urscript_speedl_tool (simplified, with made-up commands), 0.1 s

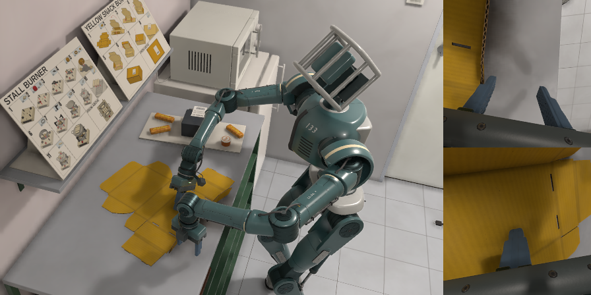R -107 1292 1179, -23 83 -50, -50 -54 -68, 0. L -51 1257 970, 0 100 1, 82 0 -58, 65. Base. Camera 1308, 3 64 77, 100 -5 0

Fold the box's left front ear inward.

right: speedl(in_tool([0.000, 0.000, 0.000, 0.00, 0.00, 0.00]), a=5)
right: rq_move(255)
left: speedl(in_tool([0.037, -0.139, -0.039, 0.00, 0.00, 0.00]), a=5)
left: rq_move(104)
set_base([0.000, 0.000, 0.00])
